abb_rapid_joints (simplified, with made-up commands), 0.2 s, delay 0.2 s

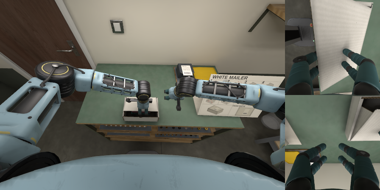R joints 72 55 -98 121 46 -70 -12, 453 -180 1027, 38 -1 -93, 2 100 0, 29, tips 18 -23 131, 19 23 131, -19 23 131, -19 -23 131. L joints 80 12 -113 93 72 -66 -93, 403 -4 966, 8 0 -100, 100 -1 8, 40, tips 19 32 129, 19 -24 129, -19 -24 129, -19 32 130. Torso joints 887. Base. Head 0 58. Camera 120 -1 1572, 53 0 -85, 0 -100 0
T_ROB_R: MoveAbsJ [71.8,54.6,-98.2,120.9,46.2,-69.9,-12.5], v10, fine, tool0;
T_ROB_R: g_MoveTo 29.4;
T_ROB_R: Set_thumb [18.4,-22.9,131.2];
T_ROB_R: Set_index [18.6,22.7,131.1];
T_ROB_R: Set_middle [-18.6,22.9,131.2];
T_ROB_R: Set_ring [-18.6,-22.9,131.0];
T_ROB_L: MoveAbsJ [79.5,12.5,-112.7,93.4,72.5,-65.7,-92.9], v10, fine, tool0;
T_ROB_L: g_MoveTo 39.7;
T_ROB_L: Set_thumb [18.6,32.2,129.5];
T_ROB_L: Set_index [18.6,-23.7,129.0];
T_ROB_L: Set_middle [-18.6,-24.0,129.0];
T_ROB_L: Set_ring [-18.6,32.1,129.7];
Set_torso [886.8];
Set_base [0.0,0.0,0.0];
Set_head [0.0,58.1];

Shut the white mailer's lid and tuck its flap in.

T_ROB_R: MoveAbsJ [71.8,54.5,-98.1,120.7,46.3,-69.8,-12.6], v10, fine, tool0;
T_ROB_R: g_MoveTo 29.3;
T_ROB_R: Set_thumb [18.4,-22.6,131.3];
T_ROB_R: Set_index [18.6,22.8,131.5];
T_ROB_R: Set_middle [-18.6,22.9,131.5];
T_ROB_R: Set_ring [-18.6,-22.6,131.3];
T_ROB_L: MoveAbsJ [78.7,12.2,-112.2,91.1,75.4,-65.9,-96.0], v50, fine, tool0;
T_ROB_L: g_MoveTo 46.4;
T_ROB_L: Set_thumb [18.6,34.2,130.8];
T_ROB_L: Set_index [18.6,-31.1,130.8];
T_ROB_L: Set_middle [-18.6,-30.5,130.9];
T_ROB_L: Set_ring [-18.6,30.0,130.4];
Set_base [0.1,0.0,0.0];
Set_head [0.1,58.0];
